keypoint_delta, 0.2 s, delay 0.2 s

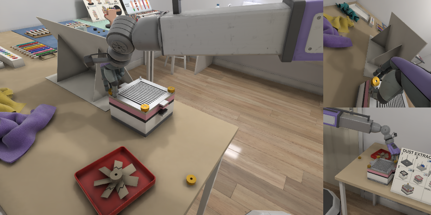R -147 338 559, 2 100 0, -51 1 86, 32, tips 15 24 122, 24 71 124, 5 71 123, -7 28 69, -17 30 61. Base. Camera 1216, 3 58 81, 100 -5 0

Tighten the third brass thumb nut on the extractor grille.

R502500501517500535477499466t500501500i500500499m500500500r499502507l499501508 B500500500
